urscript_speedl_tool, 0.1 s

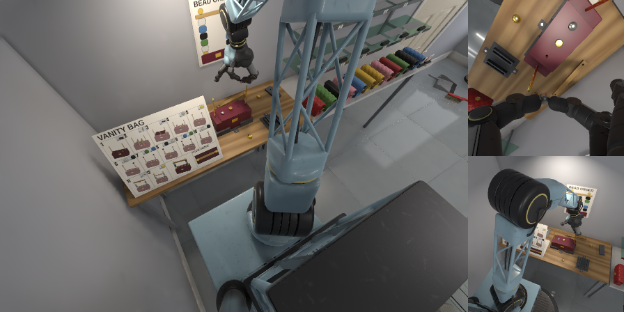R 32 571 737, 9 99 14, -92 3 39, 10, tips 0 -19 159, 30 108 170, 0 14 161, -30 106 170. Camera 800, 0 86 51, 100 0 0

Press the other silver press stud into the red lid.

speedl(in_tool([0.098, -0.014, 0.108, 0.02, -0.01, 0.55]), a=5)
rq_move(255)
set_thumb([0.000, 0.010, -0.009])
set_index([0.000, -0.016, 0.003])
set_middle([0.000, -0.011, -0.010])
set_ring([0.000, -0.010, 0.017])
